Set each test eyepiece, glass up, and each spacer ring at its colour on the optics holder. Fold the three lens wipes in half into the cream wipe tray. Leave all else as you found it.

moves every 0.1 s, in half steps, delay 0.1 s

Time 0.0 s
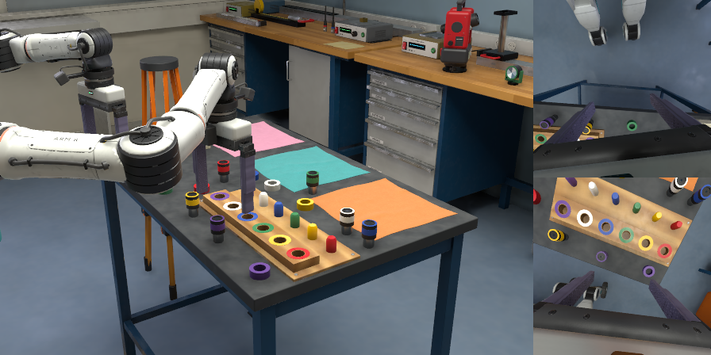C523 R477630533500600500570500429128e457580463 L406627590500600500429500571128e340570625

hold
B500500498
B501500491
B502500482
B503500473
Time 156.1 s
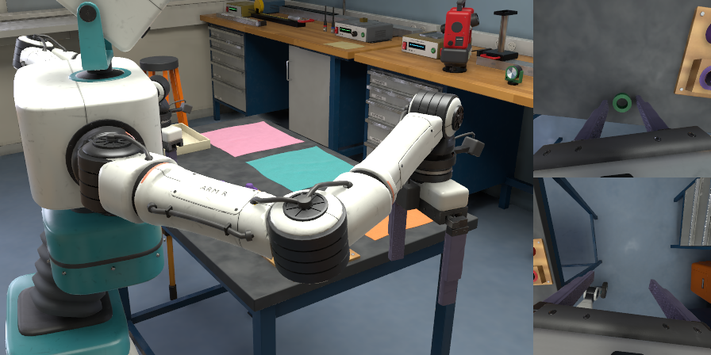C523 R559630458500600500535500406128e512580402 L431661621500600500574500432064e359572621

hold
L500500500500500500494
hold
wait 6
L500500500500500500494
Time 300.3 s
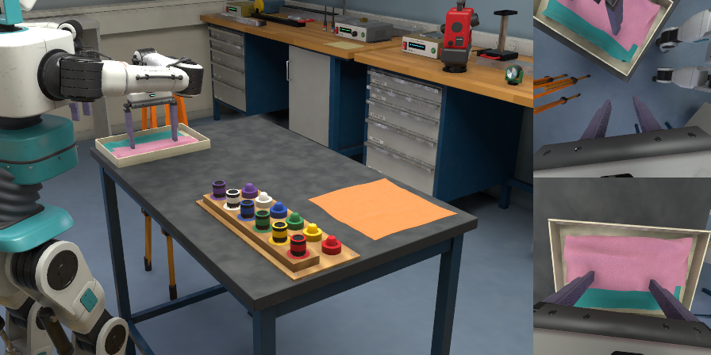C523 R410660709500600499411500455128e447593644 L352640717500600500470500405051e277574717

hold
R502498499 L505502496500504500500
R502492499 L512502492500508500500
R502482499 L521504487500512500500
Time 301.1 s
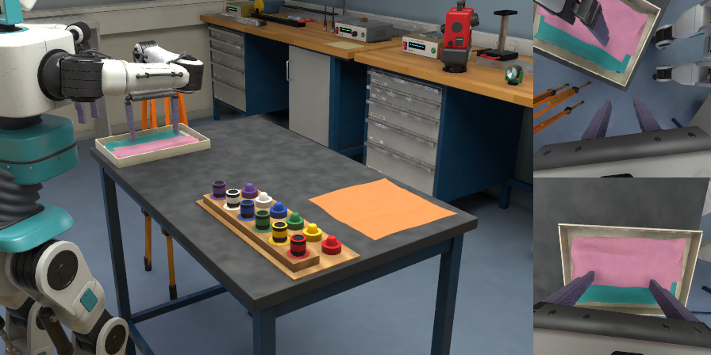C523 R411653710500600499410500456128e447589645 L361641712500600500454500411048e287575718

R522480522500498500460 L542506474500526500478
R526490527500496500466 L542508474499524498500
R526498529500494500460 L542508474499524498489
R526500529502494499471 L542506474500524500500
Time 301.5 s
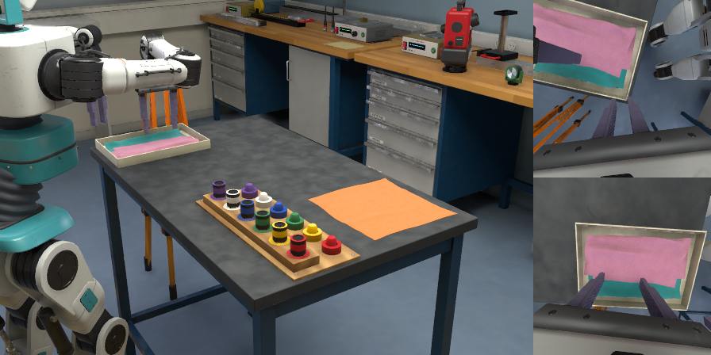C523 R416651715500600499412499453060e445587647 L371643706500600500437500422015e296576718

R528500529502494499464 L542506474500524500492
R528500529 L542508474500524500500
R526500529500496500469 L540512475499524498495
R526504527502494499500 L535520478499518498500
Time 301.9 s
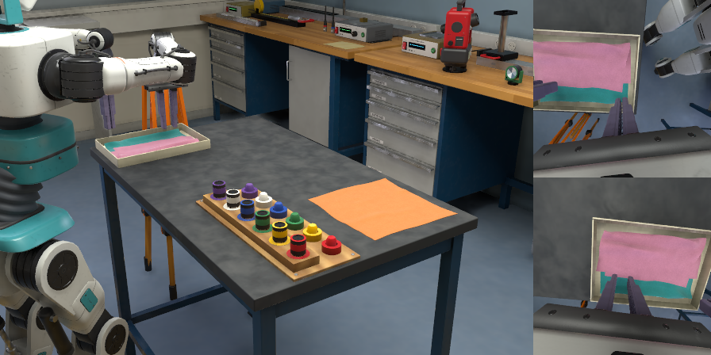C523 R421650721500600499413499451014e442586649 L379644701499600500426499433000e305577717

R525508526502494499500 L530528482500512500500
R519514521 L519534488
R513520513502498499500 L509534495
R506520504 L502528499501500497500
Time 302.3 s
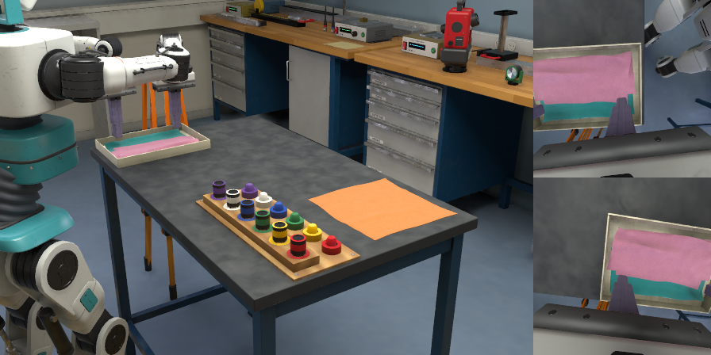C523 R426653726500600500415499447000e437586652 L384652698499600499421499439000e312581715

R501514502 L500518500
R501508502 L500508500
hold
R500500500
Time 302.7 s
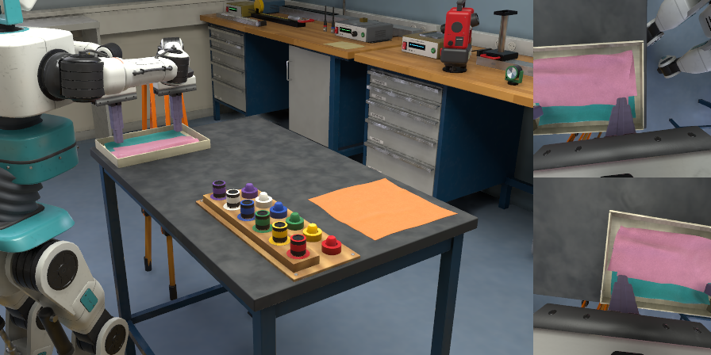C523 R426656727500600500415500447000e437587652 L384654698500600500421500439000e311582715

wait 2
R500504500 L500506500
R500508500 L498512501
R500516500 L499518503
R500520500 L499522503
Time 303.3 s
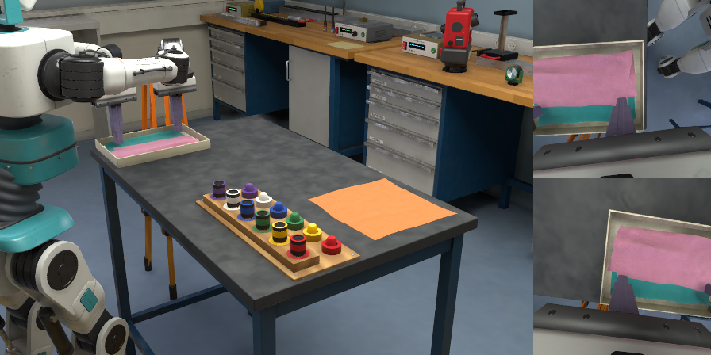C523 R426657727500600500415500447000e437588652 L384656698500600500421500439000e311583715

R499518498 L501520502
R499512498 L501514502
L500506500
hold
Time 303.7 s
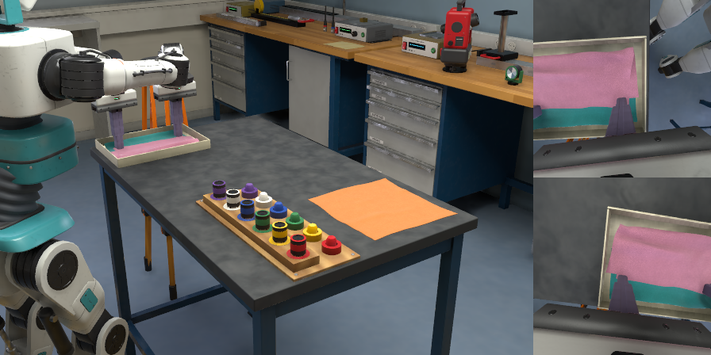C523 R426660726500600500415500447000e437589652 L384660698500600500421500439000e311585715

hold
R500502500 L500500500
L500502500
R500504500
R500506500
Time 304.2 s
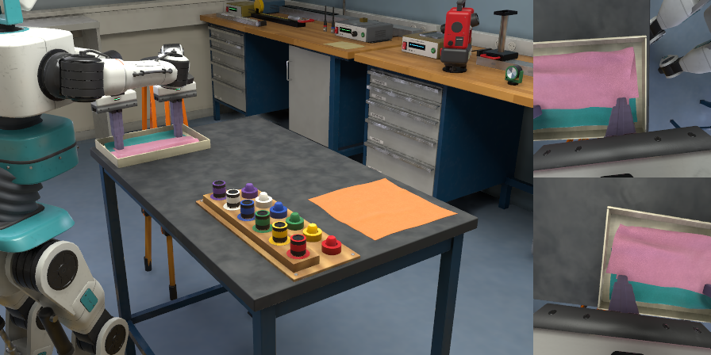C523 R426660726500600500415500447000e437589652 L384660698500600500421500439000e311585715

hold
L500502500
R500504500
L500502500
hold
R500502500 L500502500
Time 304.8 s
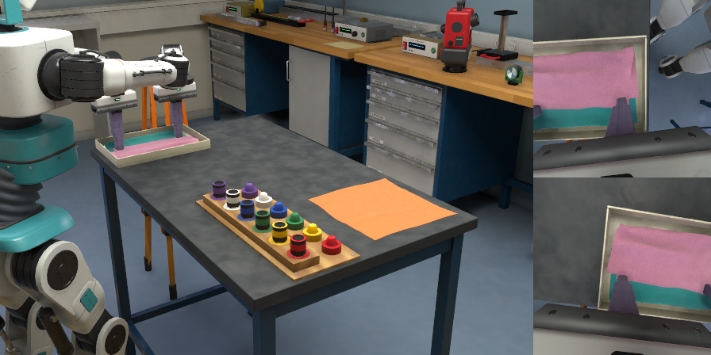C523 R426661726500600500415500447000e436589652 L384660698500600500421500439000e311585715

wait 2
L497502499
L495502497
L492502496
R500504500 L492502496
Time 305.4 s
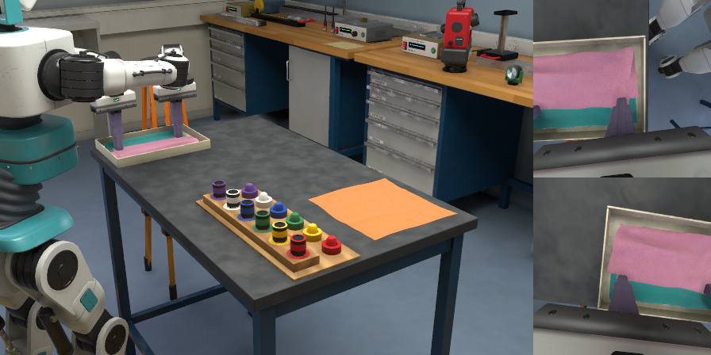C523 R426661726500600500415500447000e436589652 L383660698500600500421500439000e310585715

L492502496
R500502500 L492502494
L492504496
hold
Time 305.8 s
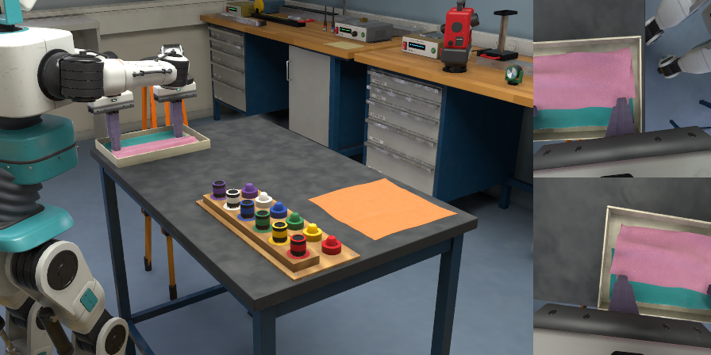C523 R426661726500600500415500447000e436589652 L382660697500600500421500439000e309585715

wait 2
L497504499
L494504496
L490504495
L490504495
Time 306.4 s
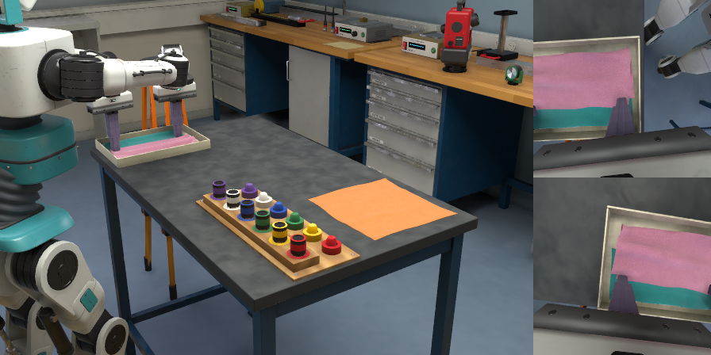C523 R426661726500600500415500447000e436589652 L381660696501600500421501439000e308585716

L491504497
L492504496
L492504496
hold
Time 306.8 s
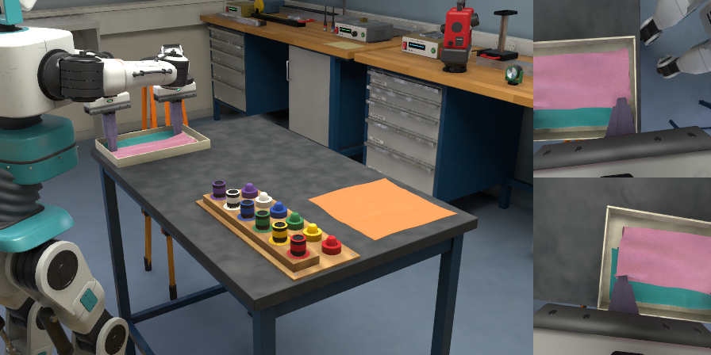C523 R426661726500600500415500447000e436589652 L380660695501600500421501439000e307585716

hold
hold
R501498502 L500498500
R501490502 L500490500
R499478503 L500478500
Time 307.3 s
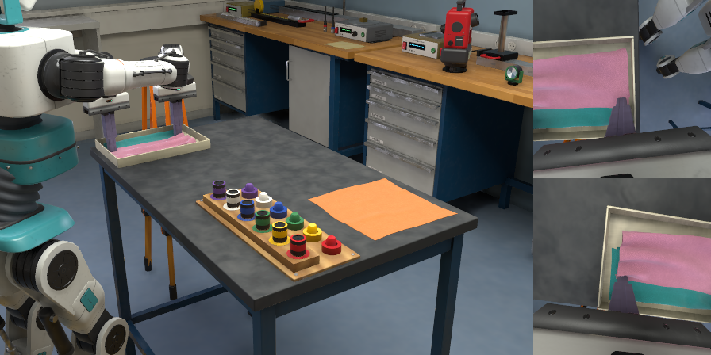C523 R426660727500600500415500447000e436589652 L379660695500600500421500439000e307585716

R499468503 L500468500
R499460503 L500462500
R497456503 L500458500
R499460503 L500460500
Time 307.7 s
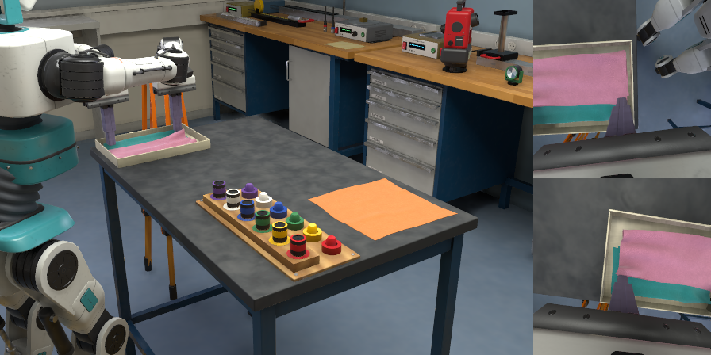C523 R426653727500600500415500447000e437585653 L379653695500600500421500439000e307581716

R499466503 L500466500
R499476503 L500476500
R499484503 L501484502
hold
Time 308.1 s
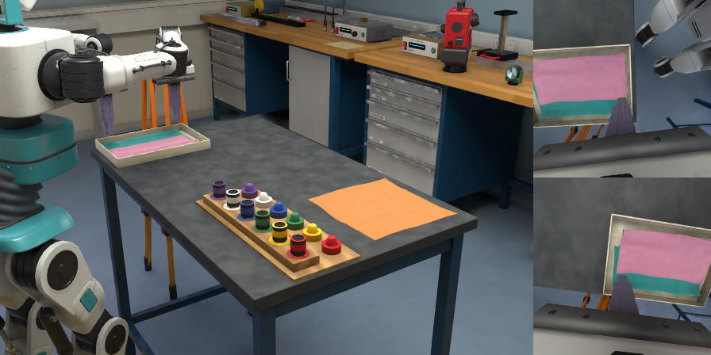C523 R425646728500600500415500447000e436582653 L379646695500600500421500439000e307578716

R500498500 L500498500
hold
hold
R508500491 L501500502
R519500479 L501500504500498500500
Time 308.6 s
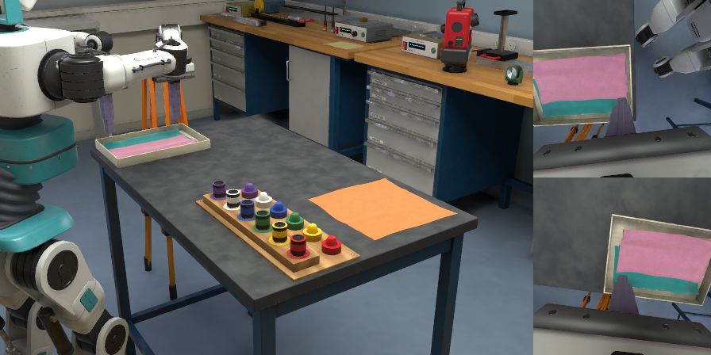C523 R425645728500600500415500447000e437582653 L379645695500600500421500439000e307578716

R533500464 L500500506500496500500
R542500453 L501500508500496500510
R551500444498498501500 L499500511500494500507
R557500435498496501500 L499500511500492500509
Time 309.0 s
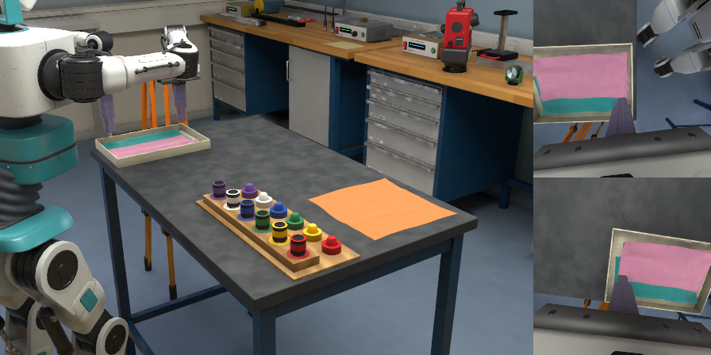C523 R433645719500600501415500447000e449583644 L379645697500600500422500437000e306578716

R560500432498492501500 L499500511500492500500
R562502432498488501500 L500500513500494500506
R560502432498486501500 L500498513500494500500
R560500432500486500500 L500498513500492500500
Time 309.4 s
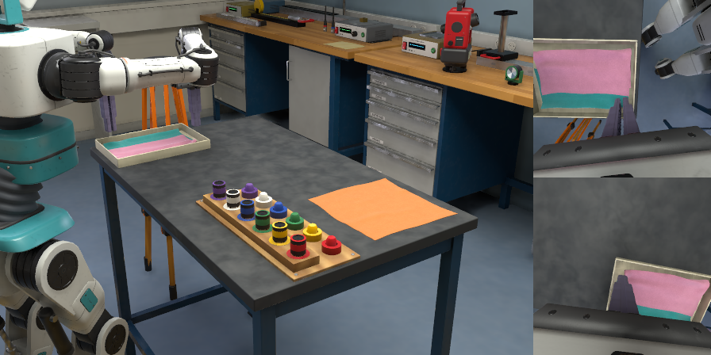C523 R447646704500600500419500441000e462584629 L379645699500600500426500433010e306578717

R560498432500486500500 L499498511500492500500
R562500432498486501510 L499500511501494502504
R562502432498486501500 L500500513501494502500
R560502432498486501523 L502500512500492500503
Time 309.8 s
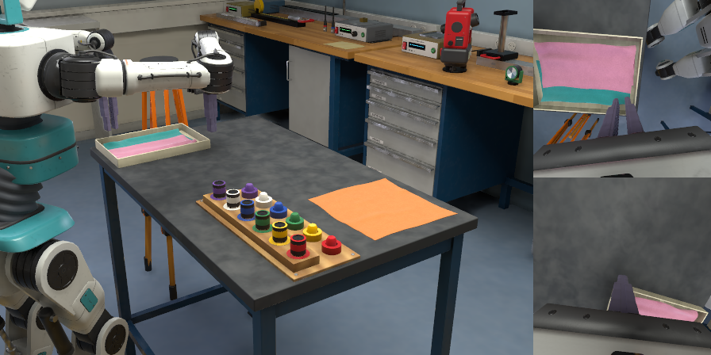C523 R461645689500600501426501432000e471584613 L379645702500600500430500429014e305577717

R560500430498486501500 L500498513500492500500
R560498432498486501537 L500500513500494500500
R562500432500486500500 L500500513500494500500
R562500432500486500540 L499500511500492500505
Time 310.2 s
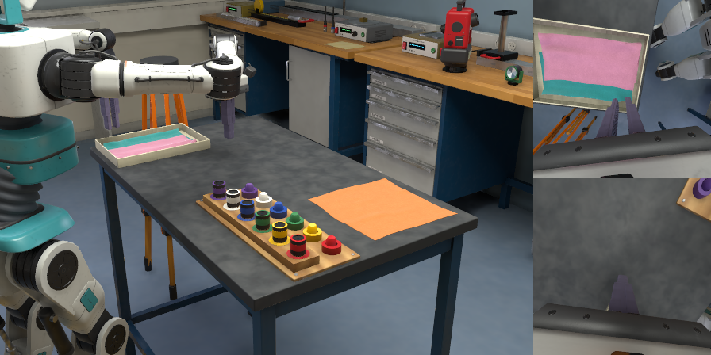C523 R474645674500600500434500425008e475583597 L379645705500600500434499425017e305577717

R560500432498486501532 L499498511500492500500
R560500432498486501526 L500498513500494500500
R562500432499488498500 L500500513500494500500
R562500432499488498514 L500500513500492500504
